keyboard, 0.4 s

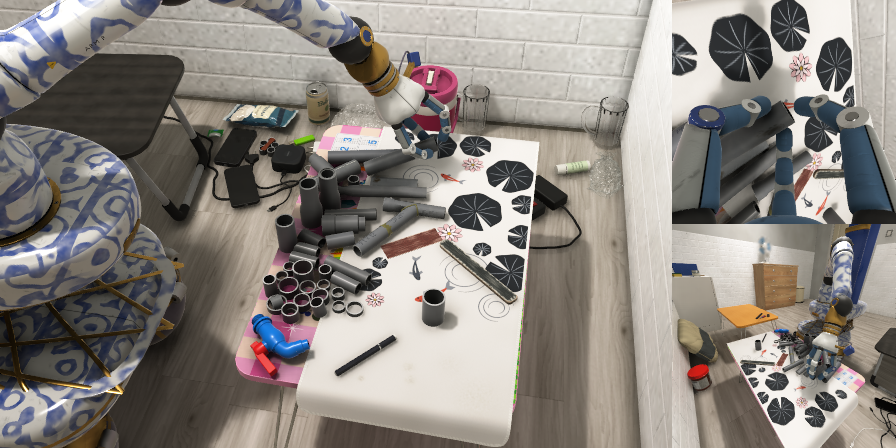R 119 858 1068, 53 85 1, 45 -27 -85, 29, tips 0 -23 146, 17 10 146, -21 12 146. Camera 1236, -4 70 71, 100 6 0

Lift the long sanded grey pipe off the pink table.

> d1 r60 w1 l2 x1
